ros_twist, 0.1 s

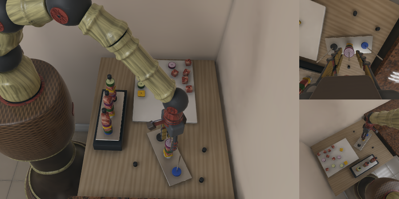R 600 -263 132, 1 1 -100, 23 -97 0, 49. Base. Camera 439 -770 1138, 9 58 -81, 99 -13 1

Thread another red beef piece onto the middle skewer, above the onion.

twist: {linear: {x: -0.003, y: 0.004, z: 0.216}, angular: {x: 0.00, y: 0.00, z: 0.00}}
gripper: {position: 0.049}
cmd_vel: {linear: {x: 0.000, y: 0.000}, angular: {z: 0.00}}
